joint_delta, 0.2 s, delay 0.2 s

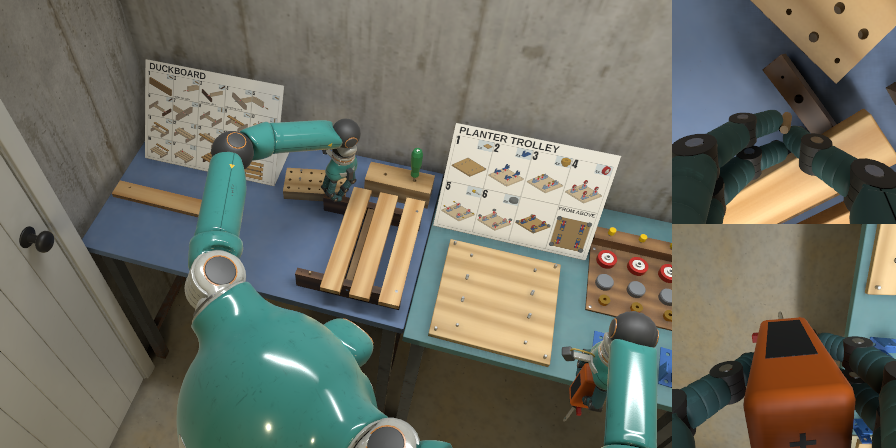R joints 101 90 -84 99 109 -92 -4, 423 -390 282, -2 1 -100, 83 56 -1, 35, tips 0 -23 143, 12 29 147, -12 29 147. L joints 84 68 -89 74 -80 78 12, 512 396 103, -7 5 -100, 98 -17 -8, 0, tips 0 8 146, 12 -9 147, -12 -4 145. Torso joints 488. Base. Camera -251 -398 1483, 40 43 -81, 72 -69 -1

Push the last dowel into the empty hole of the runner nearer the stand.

R501500500499500499500485t500536480i500469489m500468488 L500493497487491498497500t500497499i500506497m500500500 B500500500
